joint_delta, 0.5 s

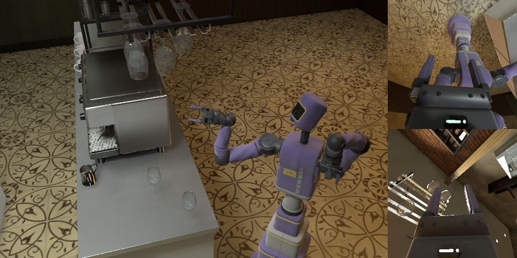R joints 66 47 24 123 -6 -91 -51, 247 -477 653, 51 -83 23, 68 23 -70, 48. L joints 169 21 -141 65 -27 115 -155, 289 161 594, -1 0 -100, 0 -100 0, 68. Torso joints 440. Camera 1455 275 1666, -67 -41 -61, -51 86 -2

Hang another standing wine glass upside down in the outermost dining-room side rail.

R137453532537402581395500 L500500500501500499501500
